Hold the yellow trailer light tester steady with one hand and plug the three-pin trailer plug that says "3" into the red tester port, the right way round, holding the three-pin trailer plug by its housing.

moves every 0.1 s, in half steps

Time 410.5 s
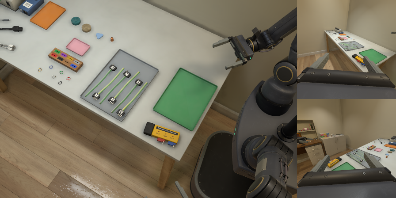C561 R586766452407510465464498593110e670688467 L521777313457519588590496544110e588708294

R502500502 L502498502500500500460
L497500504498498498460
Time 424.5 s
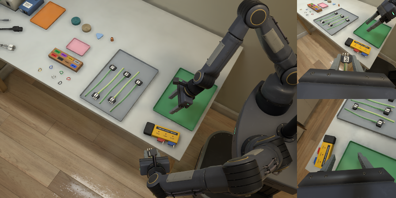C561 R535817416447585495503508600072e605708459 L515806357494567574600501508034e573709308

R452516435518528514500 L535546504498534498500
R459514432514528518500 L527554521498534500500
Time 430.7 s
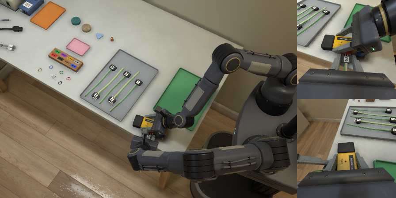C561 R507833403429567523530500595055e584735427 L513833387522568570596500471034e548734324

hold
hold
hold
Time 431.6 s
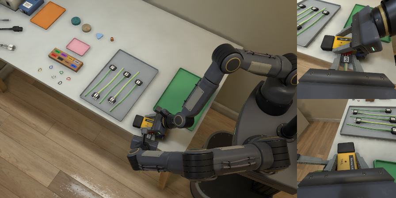C561 R507833403430567523531500595056e584735427 L513833388522567571596499470035e548735324

hold
L517498536
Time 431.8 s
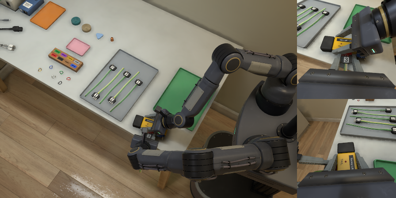C561 R507833403430567523531500595056e584735427 L514833389522567570596499470034e548735325

hold
hold
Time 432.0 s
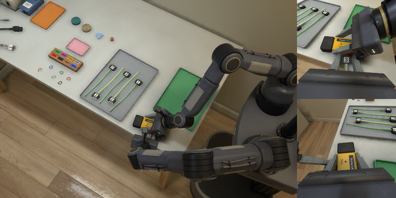C561 R507833403430568523531500595056e584735427 L514833389522567571596499470034e548735325

L516498530
R503506471
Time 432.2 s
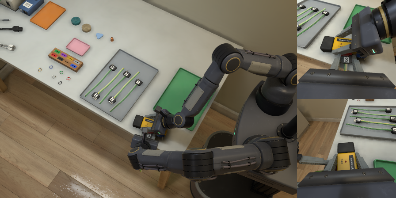C561 R507833403430568523531500595055e584735427 L514833389522567571596499471034e548735325

R503504477494498501500 L511498525
R502502486496498500500 L508498515504502500500
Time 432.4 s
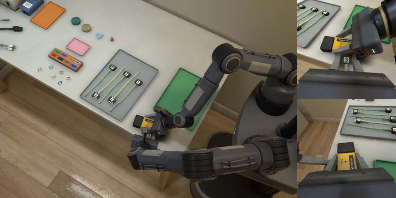C561 R507833403430568523531500595055e584735427 L514833389523567571596499470034e548735325

R503500494498498500500 L505498507500500500500
R502498500500498502500 L500498500498500502500
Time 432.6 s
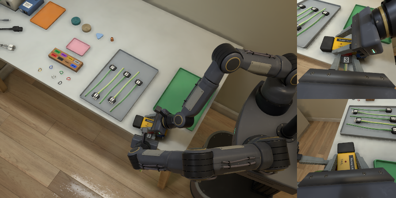C561 R507833403430568522531500595055e584735427 L514833389522567571596499471034e548735325

R502500504502498502500 L500498498
R503500506502498500500 L500498496
hold
